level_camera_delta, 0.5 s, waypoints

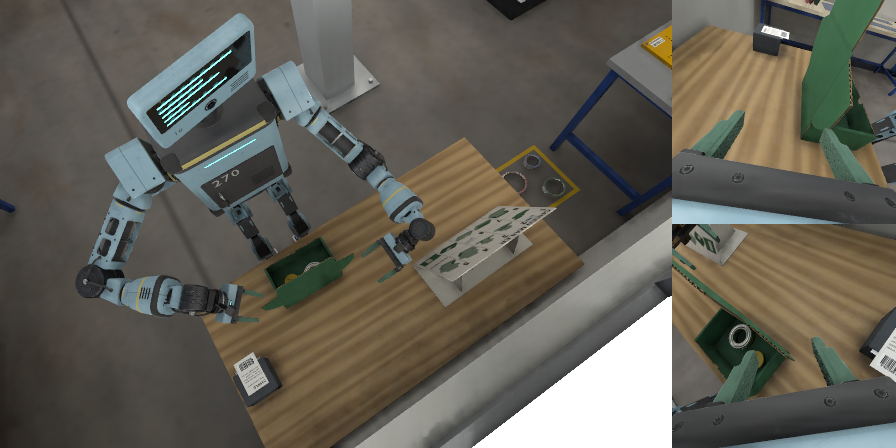R -338 1201 204, 65 76 0, -14 12 -98, 66. L 33 1268 346, -76 47 -45, -51 -1 86, 93. Base. Camera 1435, -7 93 37, 100 7 0

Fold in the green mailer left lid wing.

R519479508493426470500 L500500500500499500500 B500500500
